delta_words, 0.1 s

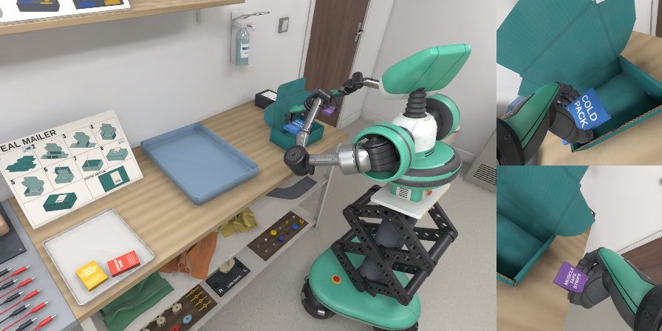R 474 742 1492, 0 100 0, -67 0 74, 45, tips 14 14 124, 20 74 125, 4 74 124, -12 74 121, -27 70 109. L 283 744 1316, 0 100 -1, 67 -1 -74, 71, tips 16 -5 125, 21 -91 125, 4 -91 125, -12 -91 122, -27 -89 109. Base. Camera 1643, 3 61 79, 100 -5 0

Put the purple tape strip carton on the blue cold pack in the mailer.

R near 1 tipaway 0 close 15t500512498i501493499m500496499r500498499l500500500 L up 1 near 1 tipaway 0 close 15t500491500i500505500m500503500r500502500l500499500 B500487500
